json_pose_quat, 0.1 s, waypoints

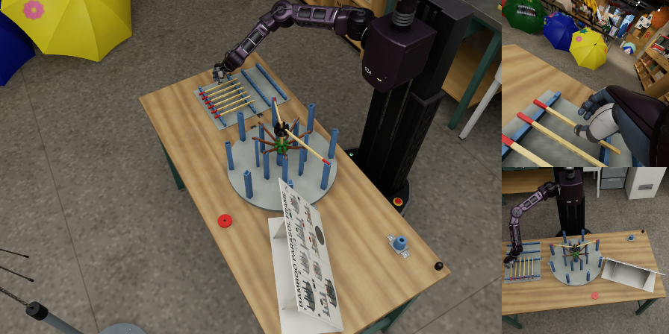R 508 -558 51, 27 -1 -96, -4 -100 0, 16, tips 12 25 104, 20 53 106, 5 53 105, -8 33 55, -18 33 50. Base. Camera 1045 763 1310, -26 -52 -81, -85 52 -6
{"arm": {"position": [0.508, -0.558, 0.051], "rotation": [0.001, 0.990, -0.018, 0.138], "gripper": 0.016, "thumb": [0.012, 0.025, 0.104], "index": [0.020, 0.053, 0.106], "middle": [0.005, 0.053, 0.105], "ring": [-0.008, 0.033, 0.055], "little": [-0.018, 0.033, 0.050]}, "base": [0.000, 0.000, 0.000]}

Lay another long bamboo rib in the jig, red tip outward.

{"arm": {"position": [0.508, -0.559, 0.048]}, "base": [0.000, -0.001, 0.000]}
